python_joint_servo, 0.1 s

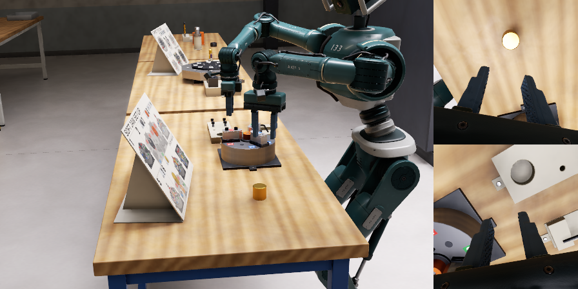R joints 109 44 -116 107 -80 74 73, 442 -196 129, 0 0 -100, -26 -97 0, 32. L joints 115 67 -108 115 100 -91 106, 400 308 197, 1 1 -100, 87 -50 0, 42. Torso joints 371. Base. Camera 671 1836 692, -8 -94 -32, -100 9 -2
right.servo_j([1.904, 0.775, -2.023, 1.871, -1.398, 1.300, 1.280])
right.gripper.move(0.032)
left.servo_j([2.012, 1.177, -1.893, 2.005, 1.747, -1.581, 1.847])
left.gripper.move(0.042)
torso.move(0.371)
base.move(0.000, 0.000, 0.000)

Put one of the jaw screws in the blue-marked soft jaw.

right.servo_j([1.911, 0.920, -2.067, 1.869, -1.435, 1.306, 1.140])
left.servo_j([2.012, 1.176, -1.893, 2.005, 1.746, -1.582, 1.848])
